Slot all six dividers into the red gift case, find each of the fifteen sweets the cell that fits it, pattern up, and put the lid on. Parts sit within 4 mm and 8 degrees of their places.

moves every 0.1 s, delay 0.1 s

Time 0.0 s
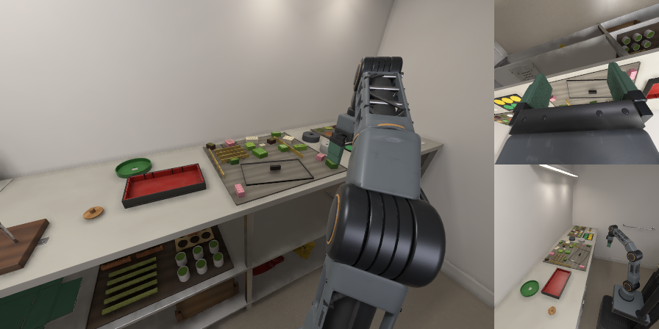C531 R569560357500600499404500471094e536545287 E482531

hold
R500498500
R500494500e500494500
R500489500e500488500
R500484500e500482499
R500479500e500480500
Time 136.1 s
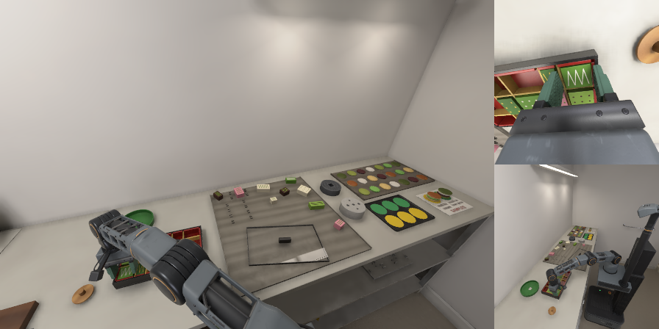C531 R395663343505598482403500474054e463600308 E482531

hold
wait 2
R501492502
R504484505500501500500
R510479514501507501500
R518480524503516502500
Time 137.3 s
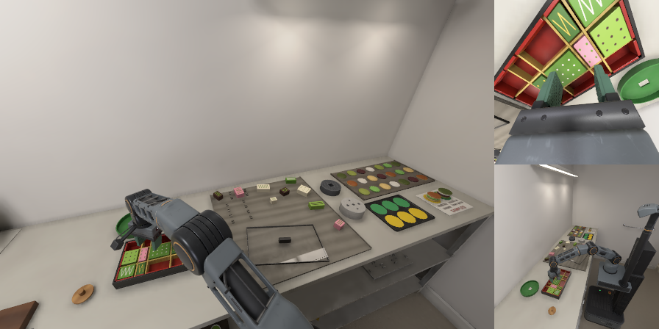C531 R411654366490599495406492533054e476583313 E482531

R537497553505540510500
R537496553504539512500
R537495553503538513500
R536495553502536515500
R536496553501535516500
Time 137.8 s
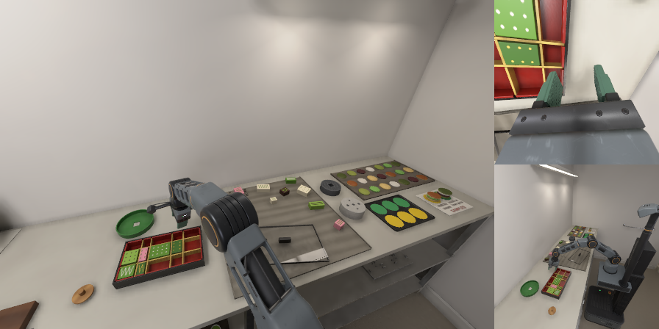C531 R431652393474595516454473584054e489575319 E482531

R537496553500534517500
R537496552499534519497
R536498551497533520500
R535499550495533521500
R534500549493533522494
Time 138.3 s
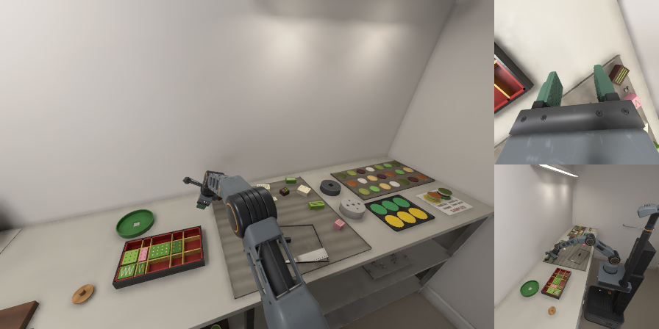C531 R451650419459584535520471594054e501577328 E482531

R532500546492532523491
R528502540493529523500
R523503533495525520500
R516506523498516512500
R509509513
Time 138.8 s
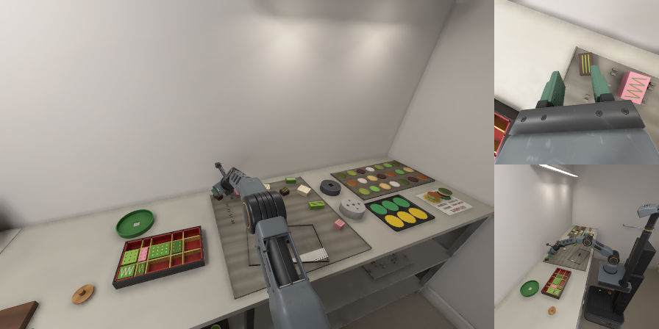C531 R466651440451572550571499571045e509587337 E482531

R503507505500501501500
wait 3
R500500500
hold
hold
R496504504
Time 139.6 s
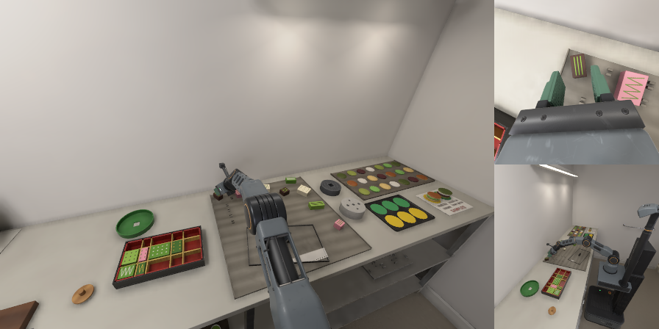C531 R468654442451571551572500569045e510590338 E482531

R492508509
R488512512
R488511513
R488512512
R490513511501500500497
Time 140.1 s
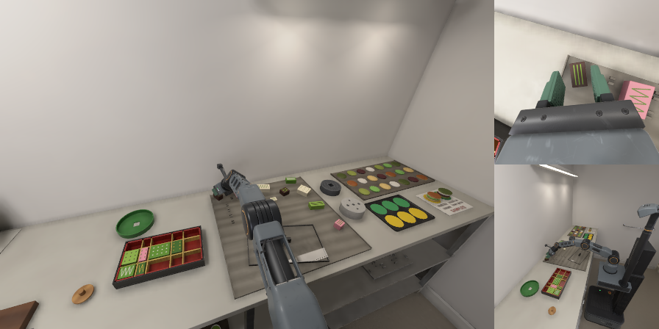C531 R464658446451571551572500569045e508600342 E482531

R494512507501501500496
R498510503
R500506500500500500500
R500502500500500500497
R500500500500500500500
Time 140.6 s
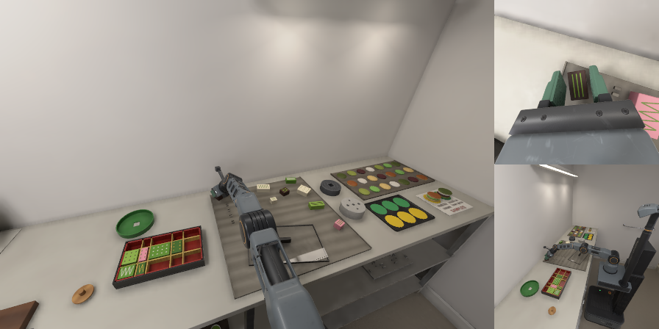C531 R461663449451571551573500569041e507611343 E482531

R500500500500500500497
R500500500
R500499500500500500497
hold
R500500500500500500497
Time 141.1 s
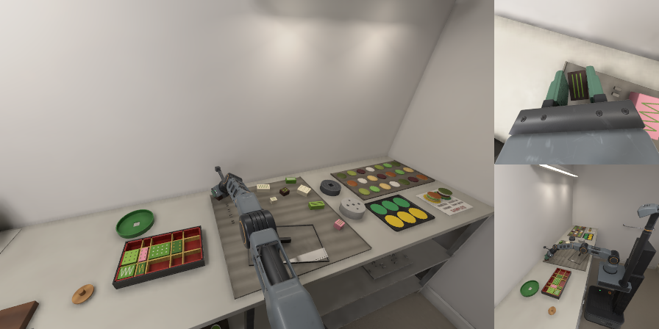C531 R461663449451571551573500569032e507611343 E482531

hold
R501499500500500500497
R500492500
R500483500
R498472498
